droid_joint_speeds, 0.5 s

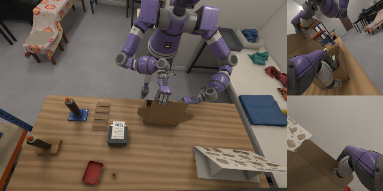R joints 58 28 -53 119 -7 -79 55, 550 -54 279, 54 0 -84, 84 7 54, 0, tips 14 41 124, 16 53 125, 3 53 125, -13 52 122. L joints 60 52 -66 89 115 -46 -75, 442 131 88, 5 -27 -96, -15 95 -28, 40, tips 15 -19 124, 21 -75 125, 4 -74 125, -12 -75 122. Torso joints 493. Base. Camera 924 -243 937, -53 9 -84, -3 99 12

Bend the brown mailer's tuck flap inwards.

[-0.37, 0.10, -0.20, 0.01, -1.13, 0.41, 0.51, 1.00, 0.000, 0.000, 0.000, 0.000, 0.000, 0.001, 0.000, 0.000, 0.000, 0.000, 0.000, 0.000, 0.00, 0.00, 0.00, 0.00, 0.00, 0.00, 0.00, 0.57, 0.000, 0.000, 0.000, 0.000, 0.000, 0.000, 0.000, 0.000, 0.000, 0.000, 0.000, 0.000, 0.000, 0.000, 0.000, 0.000]
